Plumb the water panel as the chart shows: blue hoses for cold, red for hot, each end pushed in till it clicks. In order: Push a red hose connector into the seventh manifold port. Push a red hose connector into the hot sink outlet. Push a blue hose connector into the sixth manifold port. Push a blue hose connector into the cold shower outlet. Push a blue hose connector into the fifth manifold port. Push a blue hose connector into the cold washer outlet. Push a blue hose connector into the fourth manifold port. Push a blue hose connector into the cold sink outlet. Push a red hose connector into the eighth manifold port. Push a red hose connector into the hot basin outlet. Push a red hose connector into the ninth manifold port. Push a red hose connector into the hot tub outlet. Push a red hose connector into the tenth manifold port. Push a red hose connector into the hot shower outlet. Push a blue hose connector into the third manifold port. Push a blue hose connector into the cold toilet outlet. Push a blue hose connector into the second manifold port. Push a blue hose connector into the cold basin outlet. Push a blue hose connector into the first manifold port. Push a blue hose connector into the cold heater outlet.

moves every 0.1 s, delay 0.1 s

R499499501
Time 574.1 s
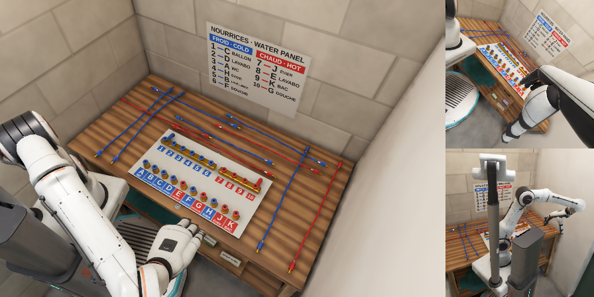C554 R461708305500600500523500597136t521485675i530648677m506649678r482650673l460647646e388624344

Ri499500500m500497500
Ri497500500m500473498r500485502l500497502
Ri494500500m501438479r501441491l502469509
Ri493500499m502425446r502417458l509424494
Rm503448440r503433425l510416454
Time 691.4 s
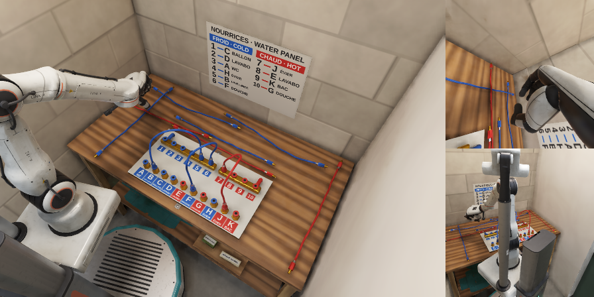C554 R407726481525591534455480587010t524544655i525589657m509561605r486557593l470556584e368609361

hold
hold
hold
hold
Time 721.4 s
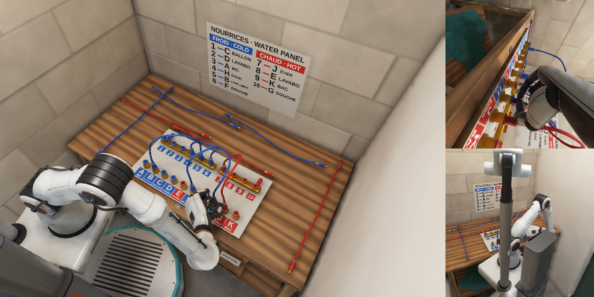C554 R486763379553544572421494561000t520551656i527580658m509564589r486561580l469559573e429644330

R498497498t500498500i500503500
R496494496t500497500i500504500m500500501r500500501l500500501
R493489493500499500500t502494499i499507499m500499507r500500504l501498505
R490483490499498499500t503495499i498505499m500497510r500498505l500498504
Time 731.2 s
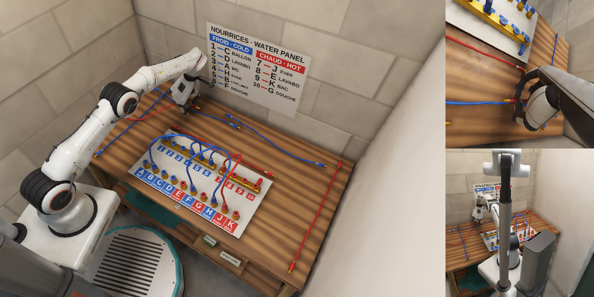C554 R454762510516588544422539451000t523551655i536578658m509563591r486560581l469558573e408670421

R515479479513509511500i496481487
R511486480508506509500
R507492484504503506500t508522488m500500499r499501499l500501500
R503497491502501503500
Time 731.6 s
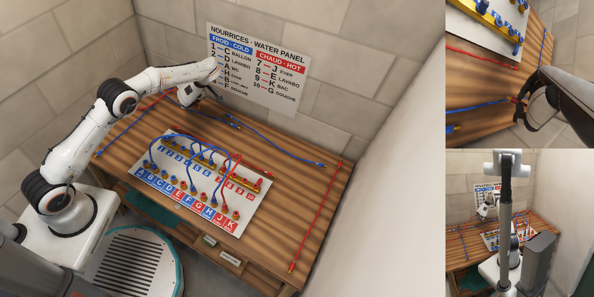C554 R459753504510582557411533468001t521549656i526580658m509563591r486560581l469558574e414657409

Rt508524487i505479486m500501499
Rt508523488i505480487m500501499l500500499
Rt507518491i503484490m500501498r500501498l500501498
Rt507514493i503488493m500501497r500501497
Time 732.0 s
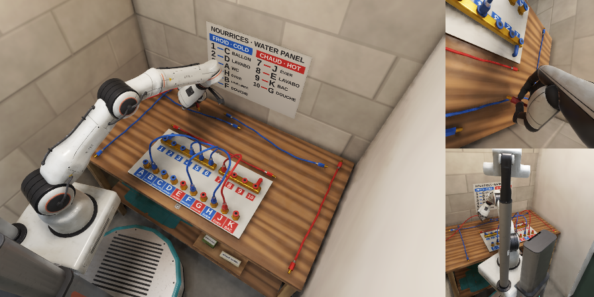C554 R460753503509581558410532469001t522549656i526580658m509564590r485561580l469559573e415656408

Rm500500499r500501498 B499498500
B497491500
B493480500
Rt505515493i501488492r500500501 B490469500
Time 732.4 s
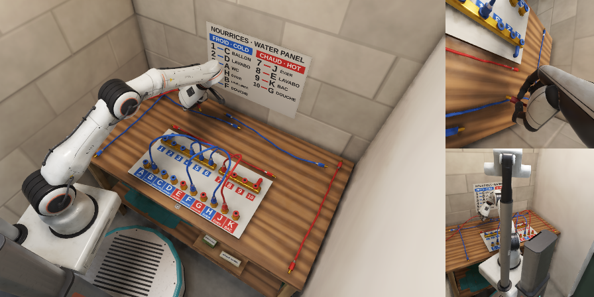C554 R462753501509581557411532469001t524549656i527580658m509564588r486562578l468560571e416656407

Rt505516492i501486491l501499501 B486459500
Rt506518491i502485491 B484451500
Ri503484491 B482446500
B480441500
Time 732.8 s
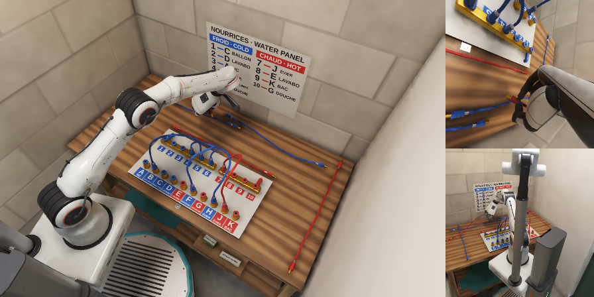C554 R479753491510581557411532469001t524549656i526580657m509564588r486561580l469559572e431656398

R500499498 B479440500
B479439501
B480440501
B482444500
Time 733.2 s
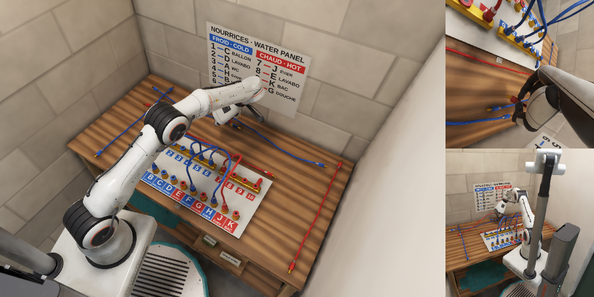C554 R503753476509581558411532469001t524549656i526580657m509564588r486561580l469559572e455656383

B484452499
B487461500
B489470500
B493479500
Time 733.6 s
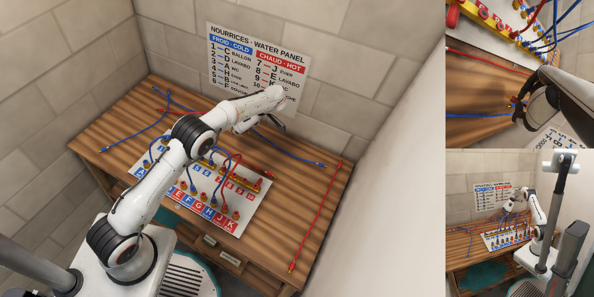C554 R521753465509581558410532469001t524549656i526580657m509564588r486561580l469559572e474656371

B497490500
hold
hold
hold
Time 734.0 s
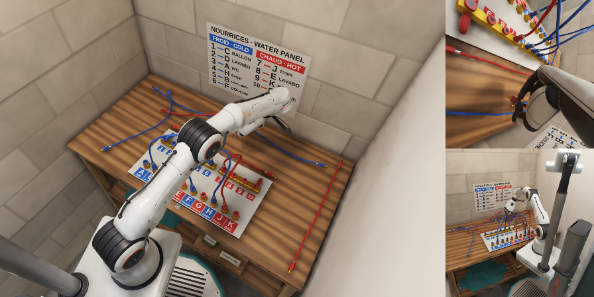C554 R524753463509581558410532469001t524549656i526580657m509564588r486561580l469559572e479656368

hold
hold
hold
R500498493501501502500
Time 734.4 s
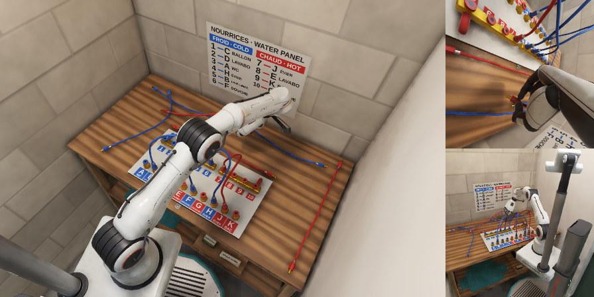C554 R524753463509581558410532469001t524549656i526580657m509564588r486561580l469559572e479656368

R501496485502501504500
R502494472503500506500t506520490i503484490
R501494463504499509500t506523488i504481488
R499494453506498512500t506524487
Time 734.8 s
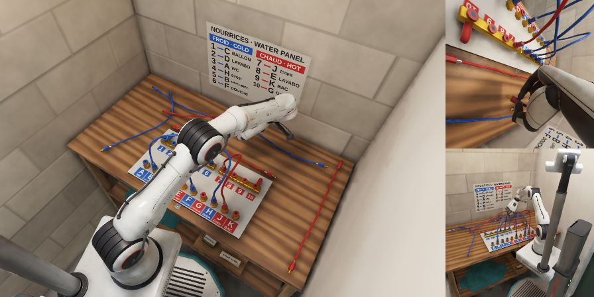C554 R525752454504580560408527471001t524549656i526580657m509564588r486561580l469559572e480652364

R494494448508495514500t507526486i505478486
R489494445509491515500
R485494446510488515500
R481496450511485515500t507526485
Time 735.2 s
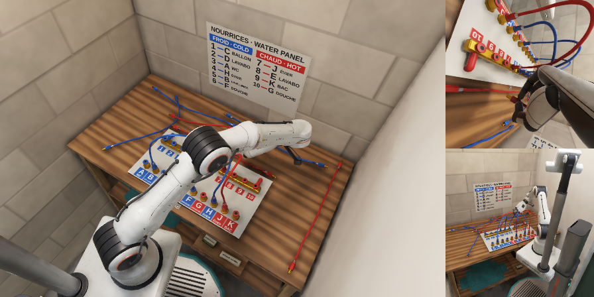C554 R521749433483571569407512465001t524549656i526580657m509564588r486561580l469559572e485647353

R477498452511483516500
R476503460510483515500t504527485i505476485
R478508470509484513500
R480511481506488510500
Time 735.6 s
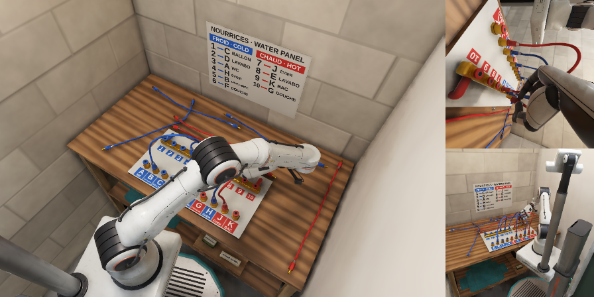C554 R511748414454553571416501446001t523549656i526579658m509564588r486561580l469559572e491650347

R484512490503492507500
R490509497501495503500
R494506501
R497502501
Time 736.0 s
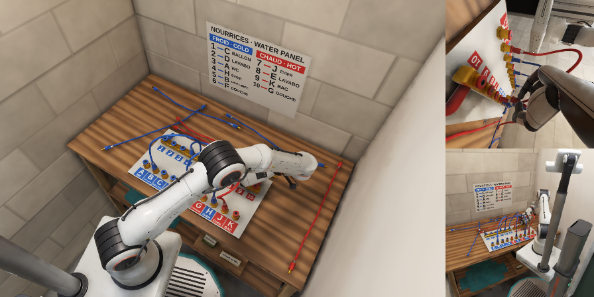C554 R505752410443546568422497437001t523549656i526579658m509564588r486561580l469559572e494656349

hold
R499499499
hold
hold
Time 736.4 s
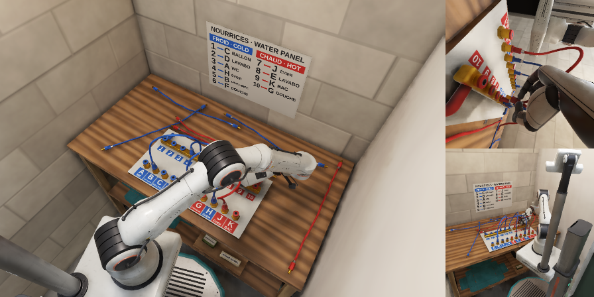C554 R505752410443546568422497437001t523549656i526579658m509564588r486561580l469559572e494657349

hold
R499499500
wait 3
R499500499502500501500
R499501499505500501500
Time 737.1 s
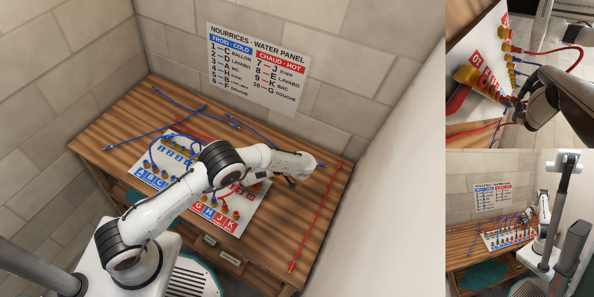C554 R505752411443546568422497437001t523549656i526579658m509564588r486561580l469559572e494657349

R500503498507500502500
R501505497509500503500
R501506496510501504500
R501506497510501504500
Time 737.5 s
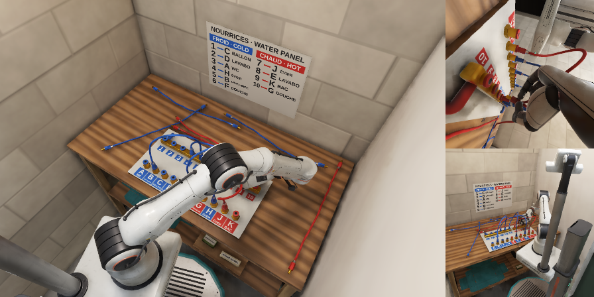C554 R505753410441537572423500437001t523549656i526579658m509564588r486561580l469559572e496660348

R500504498508500503500
R500502498505500501500
hold
hold
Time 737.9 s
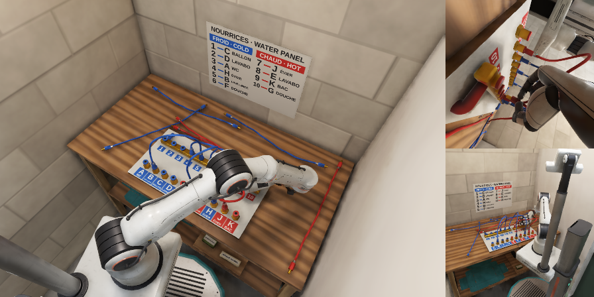C554 R506755410440526576422504437001t523549656i526579658m509564588r486561580l469559572e499664347

R499499500500500500500
hold
hold
R498501499
